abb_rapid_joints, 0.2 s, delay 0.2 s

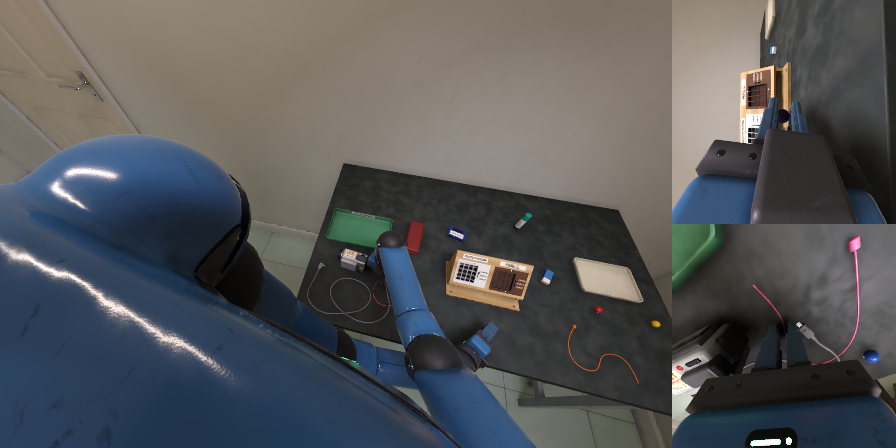R joints -45 35 45 0 -81 -139, 466 170 15, -1 0 -100, 7 -100 0, 13. L joints -56 15 56 -88 -41 13, 519 -177 56, 93 -23 -28, -28 4 -96, 18. Torso joints 739. Base. Camera 86 47 854, 44 37 -81, 65 -76 0
T_ROB_R: MoveAbsJ [-44.9,35.3,45.1,0.1,-80.8,-139.4], vmax, fine, tool0;
T_ROB_R: g_MoveTo 13.0;
T_ROB_L: MoveAbsJ [-56.1,14.6,55.5,-88.3,-40.5,13.5], vmax, fine, tool0;
T_ROB_L: g_MoveTo 18.3;
Set_torso [738.8];
Set_base [0.0,0.0,0.0];

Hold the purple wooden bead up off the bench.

T_ROB_R: MoveAbsJ [-44.9,35.7,43.6,0.1,-79.5,-139.4], vmax, fine, tool0;
T_ROB_L: MoveAbsJ [-56.0,14.6,55.5,-88.3,-40.5,13.5], vmax, fine, tool0;
T_ROB_L: g_MoveTo 0.2;
